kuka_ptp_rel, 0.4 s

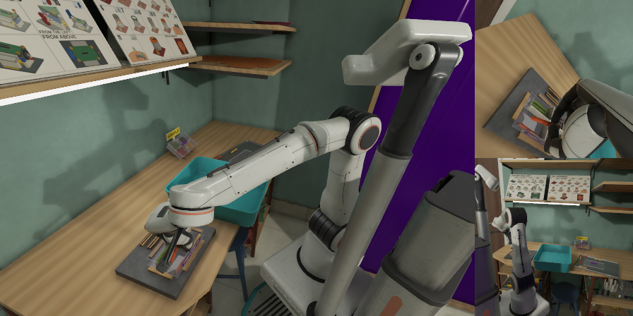R joints -79 3 107 -64 80 37, 278 442 97, 10 -33 -94, 89 45 -6, 0, tips 24 54 155, 26 78 157, 9 63 93, -14 60 84, -31 58 75. Torso joints 316. Base. Camera -177 585 652, 69 -52 -49, -58 -81 4

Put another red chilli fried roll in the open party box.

PTP_REL {A1 0.12, A2 0.33, A3 0.33, A4 0.18, A5 -0.64, A6 0.20}
SET_middle({middle_x 0.0, middle_y -0.1, middle_z 1.5})
